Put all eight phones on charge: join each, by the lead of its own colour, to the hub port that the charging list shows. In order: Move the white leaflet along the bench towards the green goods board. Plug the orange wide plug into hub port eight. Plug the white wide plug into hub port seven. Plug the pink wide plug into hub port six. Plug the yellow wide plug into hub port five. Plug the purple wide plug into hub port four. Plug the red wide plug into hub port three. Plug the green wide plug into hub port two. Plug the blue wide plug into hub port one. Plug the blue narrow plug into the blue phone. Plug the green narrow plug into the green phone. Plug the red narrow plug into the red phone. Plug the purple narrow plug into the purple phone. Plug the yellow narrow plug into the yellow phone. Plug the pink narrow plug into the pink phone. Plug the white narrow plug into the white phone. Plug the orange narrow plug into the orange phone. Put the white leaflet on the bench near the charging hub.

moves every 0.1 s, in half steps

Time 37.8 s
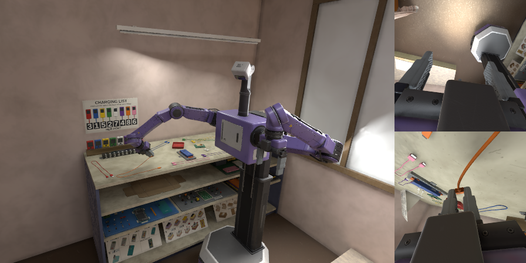C518 R426676640544574551413548506015e471589625 L578609462500600500449500586094e647595483

R465492534467428473500
R465492534469426473500
R465492534471426472500
R467494535474424472500
R465492534475424471500e503480523
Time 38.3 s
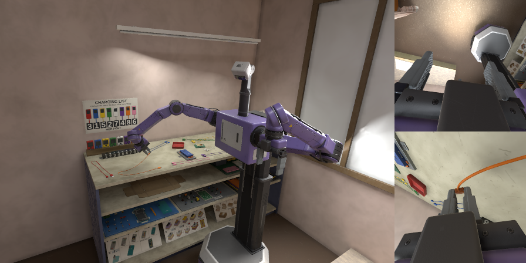C518 R420675647532578554434559454015e470584631 L578609462500600500449500586094e647595483

R467492535478424471500
R465490534483424470500
R465492534484422469500
R467492533487422470500
R465492534487422470500
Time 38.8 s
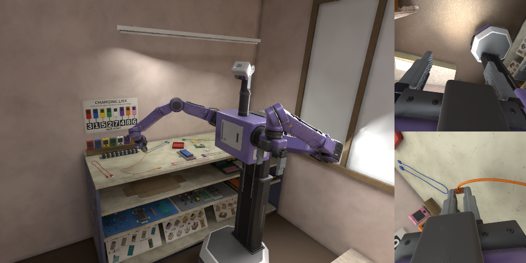C518 R411673655516581557492559419015e470581637 L578609462500600500449500586094e647595483

R465492534490422470500
R465490534494422469500e503488523
R467490533496422468500e504488522
R467490533499422468500e504488522
R465490534500422467500e504490525
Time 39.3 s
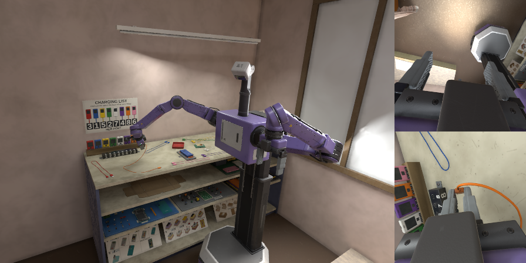C518 R404671662502581558552549430015e471578643 L578609462500600500449500586094e647595483

R465492534503422468500
R465490534506422468500
R467490533507422470500
R467490533510422470500
R466490531511422469500
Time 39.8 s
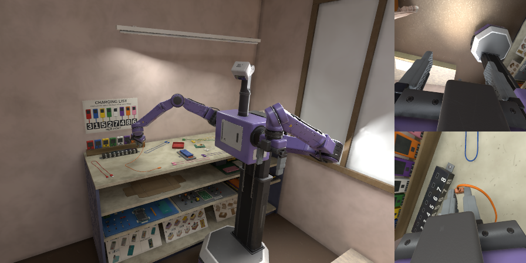C518 R396669669486581558591533476015e472576649 L578609462500600500449500586094e647595483

R467490533516424468500
R467492533519424468500
R467490533520426470500e503496518
R467494530519432473500e502500516
R470496530517442477500e501504514
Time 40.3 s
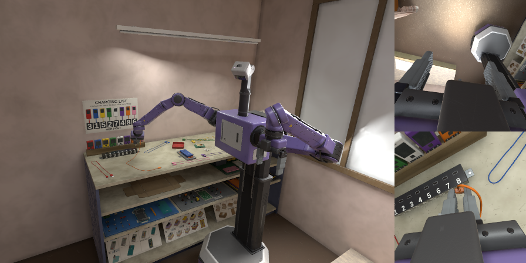C518 R390667676474578557595512528015e473576654 L578608462500600500449500586094e647595483

R471508535514458485500
R472520539510474490500
R473532543504486495500
R473536541502494499500
R478534537
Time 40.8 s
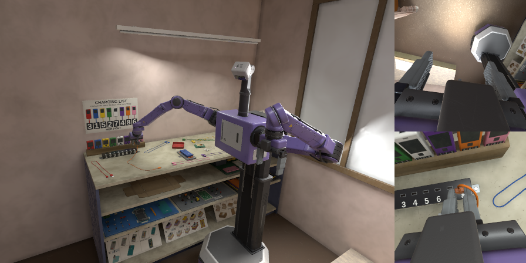C518 R383671685467577555585499552015e471582658 L578608462500600500449500586094e647595483

R483526528
hold
R496504505
hold
hold
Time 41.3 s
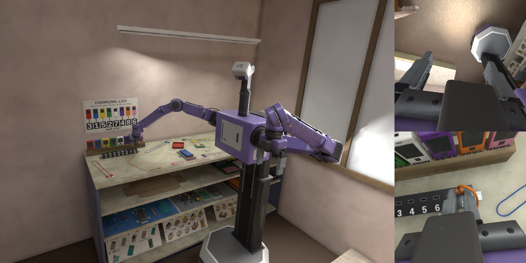C518 R381674688467576555585499552015e470587659 L578609462500600500449500586094e647595483

R502504503500502497500
R505510504
R505520504
R502524503
R501522502
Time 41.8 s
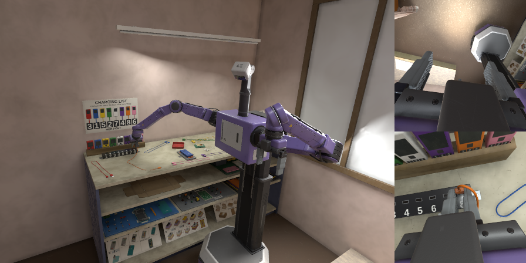C518 R381678689468577556586498552015e469589658 L578609462500600500449500586094e647595483

R500518500
R500518500
R500520500499500498500
R500524503
R500528503498500497500
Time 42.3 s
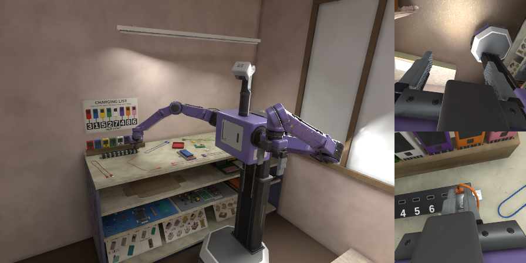C518 R381680689468576556586498552015e468592658 L578609461500600500449500586094e647595483

hold
R500522503
R501506502499500498500
R502498499500500500500
R502496499
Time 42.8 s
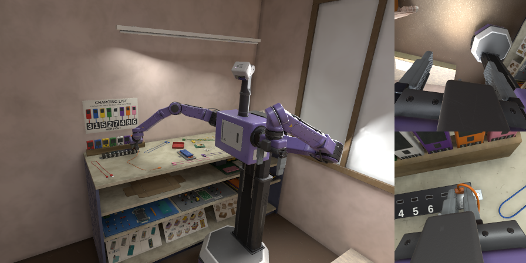C518 R381681689468576556586498552015e468592658 L578609462500600500449500586094e647595483

hold
hold
hold
R502496499500500500510
R502496499500500500506
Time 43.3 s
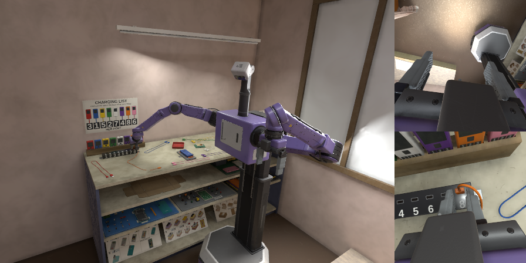C518 R381681689468577556586498552023e468592658 L577608462500600500449500586094e647595483

hold
hold
R503494498
R507482490
R513466480
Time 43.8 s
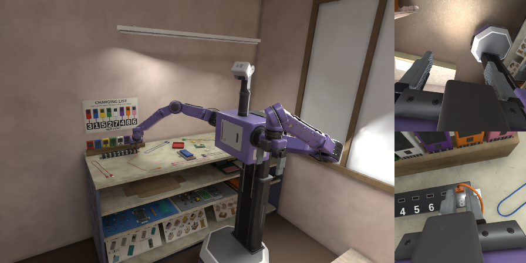C518 R382679688468577556586498552021e469590658 L577608462500600500449500586094e647595483

R520450470502500499500
R527442482510502500500e514442479
R532440513523504500500e513446470
R542446559542506503500e506462455
R546450598564506504500e500484440
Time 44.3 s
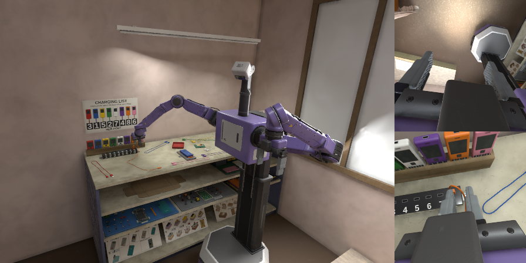C518 R389667690469566568587491549021e471579654 L578609462500600500449500586094e647595483

R547454612579500508521e490512417
R537452602587492509500e484540406
R524450575587484512500
R511444547581474514500
R501438522570466517500
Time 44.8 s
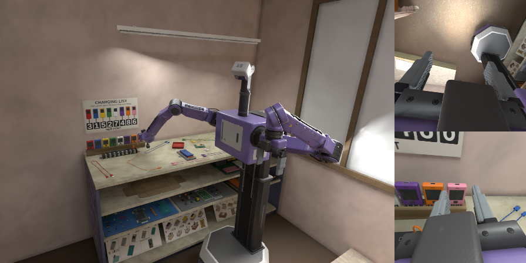C518 R395658708460518590585471544042e469586636 L578609462500600500449500586094e647595483

R497434502562460518500
R495432486549456518500
R498434474538454517500
R501436469528454514500
R507440467518454511500
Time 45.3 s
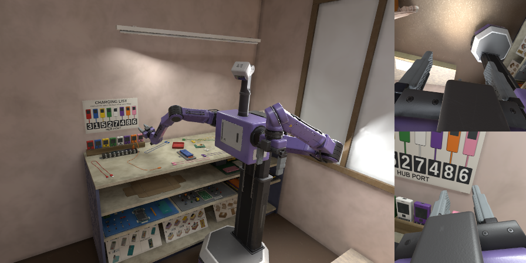C518 R395642705431480570571463560042e471593622 L578609462500600500449500586094e647595483

R511446469509454508500
R518454471499456506500
R523466477490458503500
R528476481481462502500
R532488486472464499500
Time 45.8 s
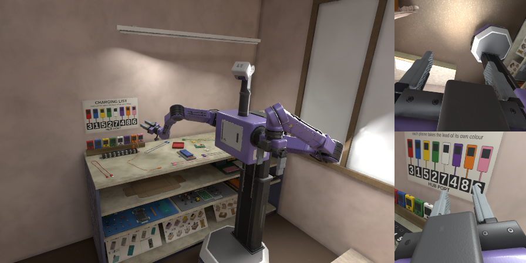C518 R399634700415479548552467579042e473590616 L578609462500600500449500586094e647595483

R536498491465468497500
R539504495458470494500
R543508497452474493500
R547508499444476492500
R551510501440478493500
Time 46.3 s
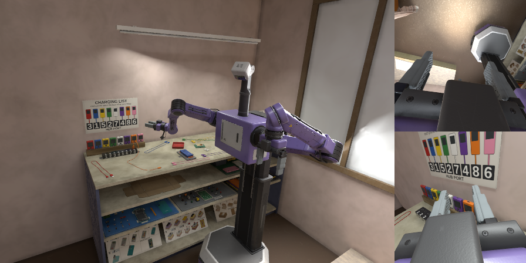C518 R409634698405498530530499595042e475582618 L578609462500600500449500586094e647595483

R552510503436482491500
R555510503433484491500
R556510501428486492500e512446546
R560510500426488491500e513450550
R560516497422492489500
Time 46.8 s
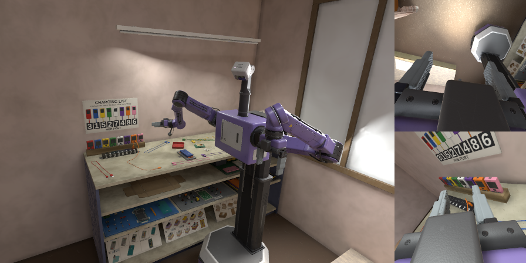C518 R421636698403516516522546586042e477570628 L578609462500600500449500586094e647595483

R562524496419494486500
R564534492416496486500
R567544489414498482500
R569552485413500478500
R571560484412502474500e505492569
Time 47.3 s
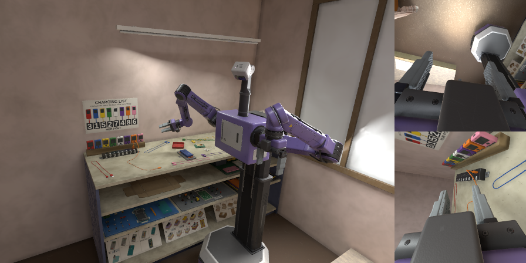C518 R436644696406533498530586542042e481561642 L578609462500600500449500586094e647595483

R574564482413504468500e501502567
R578570481413506465500e496512568
R581570478413510461500
R584572479415512457500
R587568476417514453500
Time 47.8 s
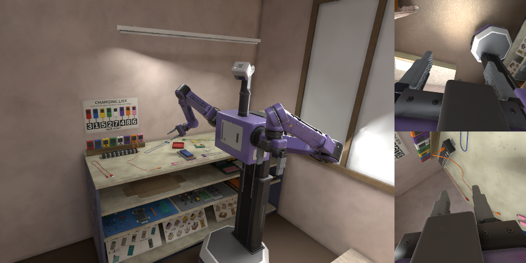C518 R451658691415549479552585487042e480563656 L578608462500600500449500586094e647595483

R590566477420516450500
R595560476422518446500
R596554478424520442500
R593542480430522440500
R587530482438522442500
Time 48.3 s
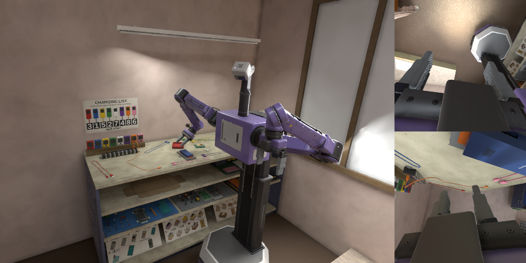C518 R474671686435561455572530437042e478572667 L578608462500600500449500586094e647595483

R573520487451518449500
R551512491467514463500
R532506496480508477500
hold
hold
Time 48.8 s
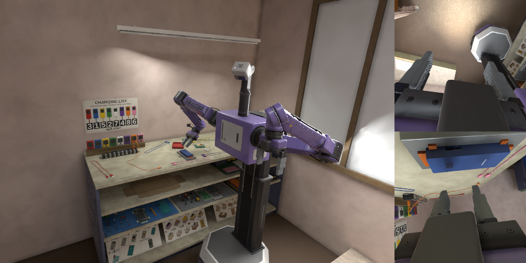C518 R483673684445564447569500428042e477576669 L578608462500600500449500586094e647595483

R500502500
hold
hold
hold
hold
B493500500
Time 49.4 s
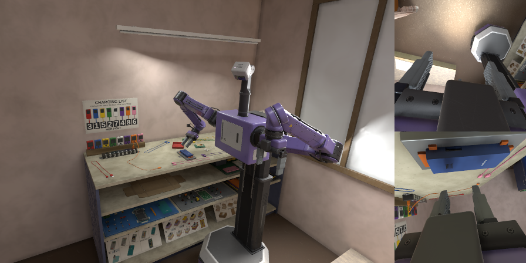C518 R483673684445564447569500428042e476576669 L578609462500600500449500586094e647595483

B481500501
B467500501
B455500502
B444500502
B437500502
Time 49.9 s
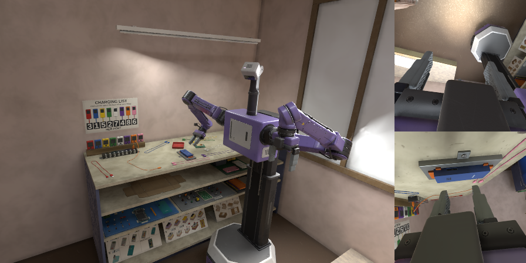C518 R497673692445564447570500428042e491576677 L593609470500600500449500586094e663595492

B433500502
B433500502
B436500503
B442500503
B451500502
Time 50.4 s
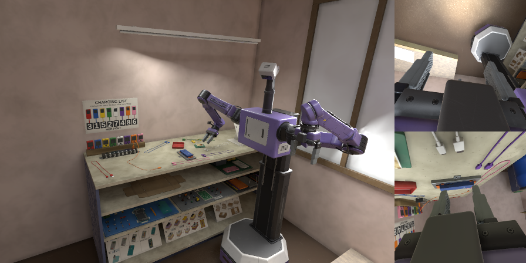C518 R525673709445564446570500429042e519576693 L623608488500600500448500586094e691595509

B462500501
B476500501
hold
hold
hold
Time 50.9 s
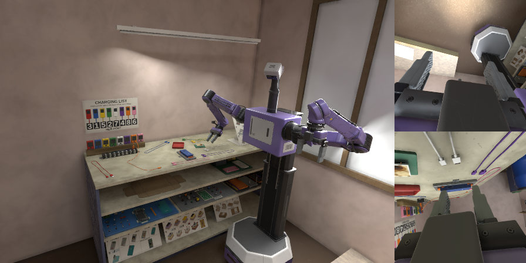C518 R534673714445564446570500429042e528576699 L632608493500600500448500585094e701595515

hold
hold
R504502502500500500480
R504524502
R501548502500502500500
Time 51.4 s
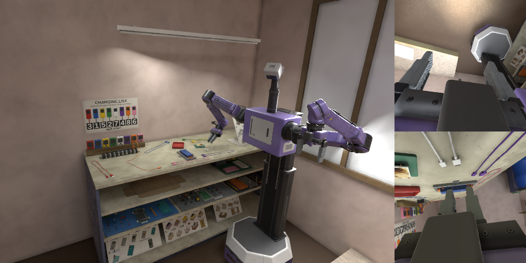C518 R534675714446564446570500429022e528577699 L632609493500600500448500585094e701595515

R496566495
R492570489
R492562486
R493548488
R497532492
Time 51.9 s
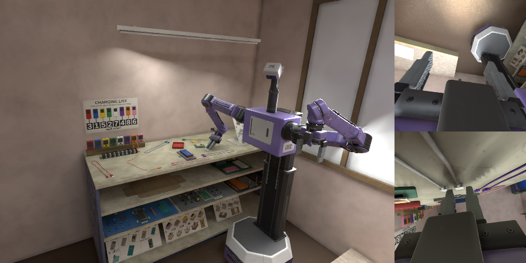C518 R533688712445564446570500428022e527585706 L632608493500600500448500585094e701595515

R498520497
R500512500
hold
hold
R501504502502500499478
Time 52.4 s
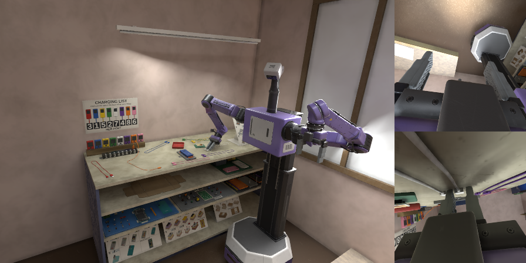C518 R532690711445564446570500428021e527587707 L632609493500600500448500585094e701595515

hold
hold
R500504500
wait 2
R500488500
R500470500
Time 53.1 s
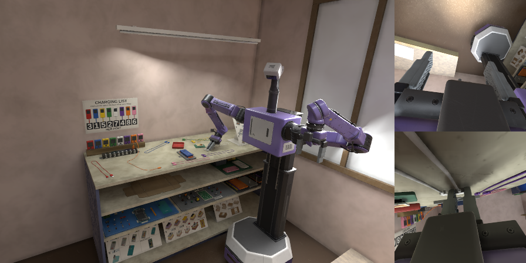C518 R533689711445564447570500428015e527587706 L632609493500600500448500585094e701595515

R500440500
R500416500
R498398497498498501500e507432447
R494388495498496504500
R484378485500490510500
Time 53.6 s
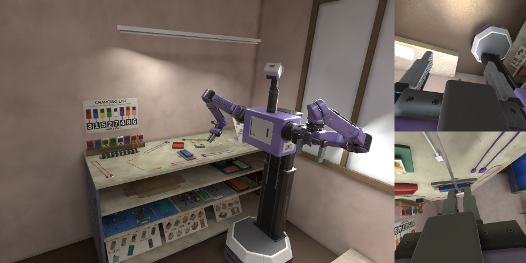C518 R532670711445565447570501429015e527575695 L632609493500600500448500585094e701595515

R472364476503484518500
R457340463507474525500
R447318453509468531500
R439304446511466537500
R438302444510466540500
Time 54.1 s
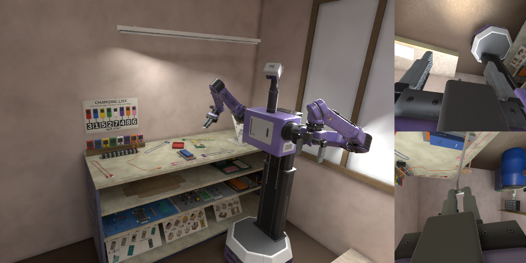C518 R522633702444558440581521445015e540553671 L632609493500600500448500585094e701595515

R438316444510466543500
R437332447510466543500
R437346447510466543500
R436354446510468543500
R436366446511470544500
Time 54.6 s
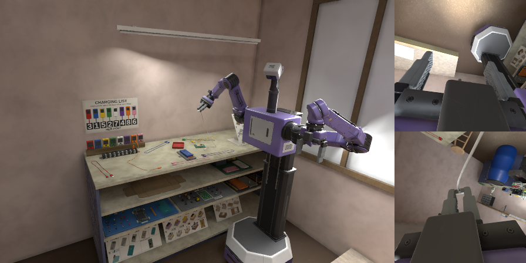C518 R509601692444547432582547466015e561542655 L632608493500600500448500585094e701595515

R438380444511472544500
R439398446512472546500
R437412447509474546500
R441420452510478543500
R447426457509482538500
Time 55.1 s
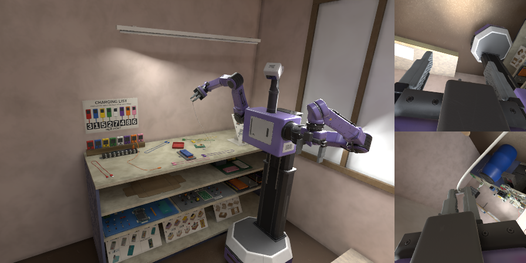C518 R495578679446535424564576488015e567541651 L632608493500600500448500585094e701595515

R462436466507486530500
R475454477504490522500
R487472490
hold
hold
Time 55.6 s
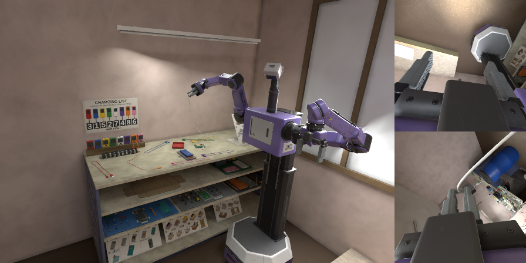C518 R490570675446530421555583494015e568541650 L632608493500600500448500585094e701595515

hold
hold
hold
B502500500
B507500500
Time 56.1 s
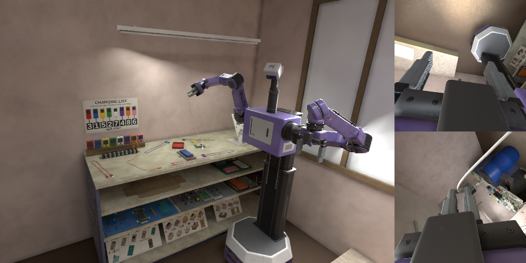C518 R490570675446530421555583494015e568541650 L632608493500600500448500585094e701595515

B516500500
B527500500
B537500499
B545500499
B552500499
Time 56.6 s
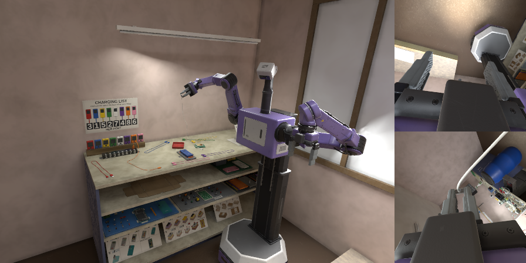C518 R478570668446530421555583494015e555541643 L619608485500600500448500585094e688595507

B559500499
B565500499
B570500499
B573500499
B574500498
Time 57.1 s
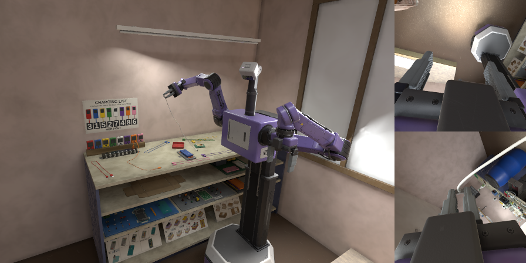C518 R446570649446530422555583494015e527541626 L587609466500600500448500586094e660595490

B574500498
B574500498
B572500499
B568500499
B562500499
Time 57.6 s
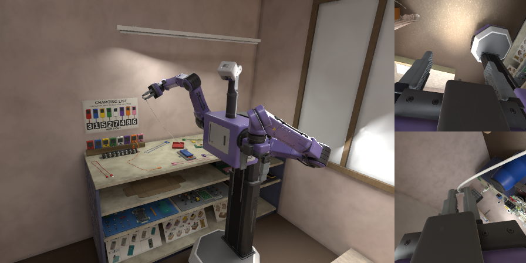C518 R415570631445530422555583494015e496541607 L555609447500600500449500586094e628595471

B556500499
B549500499
B542500499
B533500500
B523500500
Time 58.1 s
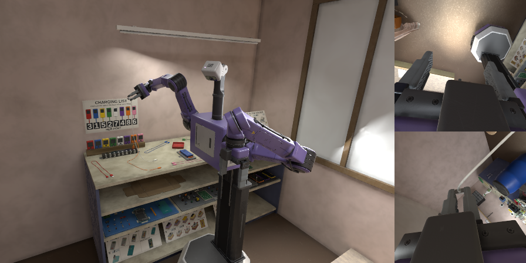C518 R396570620445530422555583494015e475541595 L536609436501600500449500586094e607595459

B513500500
hold
hold
hold
hold
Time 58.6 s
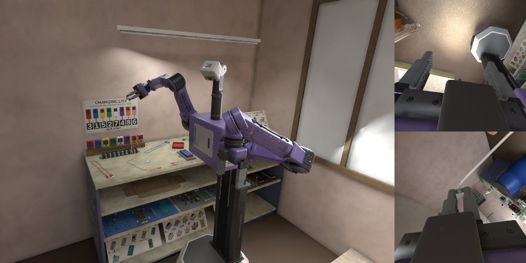C518 R396570620445530422555583493015e473541594 L535608436500600500449500586094e604595457

hold
hold
hold
hold
R499512508504502499500
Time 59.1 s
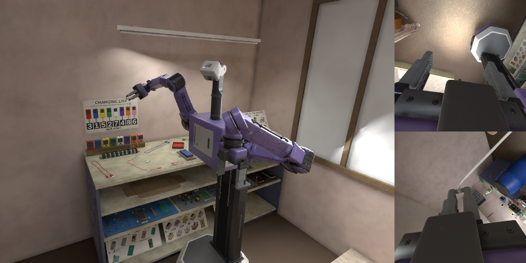C518 R396570619445530422555583493015e473541594 L535608435500600500449500586094e604595457

R494528515512504499500
R487560530526510498500
R482588546538514497500
R477618563551518494500
R476636574560520493500
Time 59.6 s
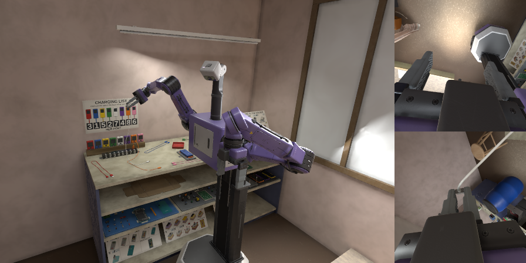C518 R393584626441545433556582506015e466545591 L535609435500600500449500586094e604595457

R473644581564520492500
R474646582567520489500
R474646582566520488500
R476646584566518485500
R477646585565518483500
